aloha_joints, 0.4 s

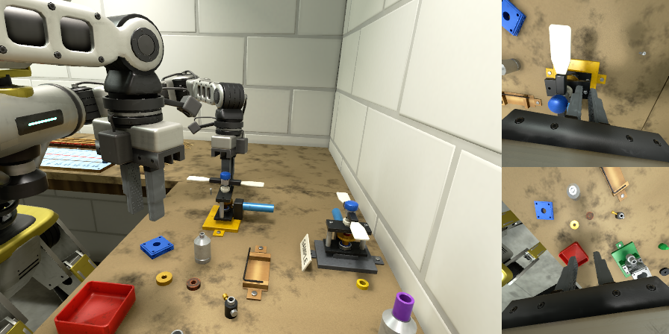R joints 131 46 -115 110 -62 87 -8, 391 -189 1023, 0 0 -100, 91 -41 0, 29. L joints 100 35 -95 95 102 -85 48, 465 120 939, -1 -10 -100, 19 98 -10, 12. Torso joints 346. Base. Camera 553 -536 1210, -5 94 -33, 100 6 3
[1.750, 0.613, -1.662, 1.651, 1.773, -1.491, 0.836, 0.11, 2.287, 0.800, -2.003, 1.926, -1.082, 1.513, -0.143, 0.27, 0.346, 0.000, 0.000, 0.000]

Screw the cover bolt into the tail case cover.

[1.813, 0.604, -1.742, 1.649, 1.822, -1.449, 1.788, 0.11, 2.289, 0.800, -2.001, 1.925, -1.080, 1.515, -0.144, 0.27, 0.344, 0.000, 0.000, 0.000]
